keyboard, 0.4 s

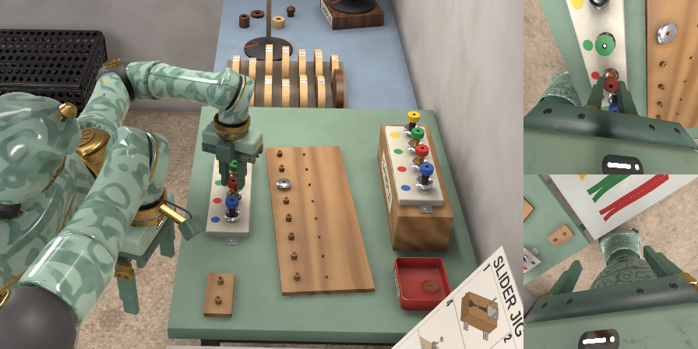R -157 783 779, 0 100 0, -32 0 -95, 110. L -52 944 1210, 0 100 0, 93 0 -38, 23. Base. Camera 1014, 0 61 79, 100 -1 0

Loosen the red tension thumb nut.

L> f1 e29 z15
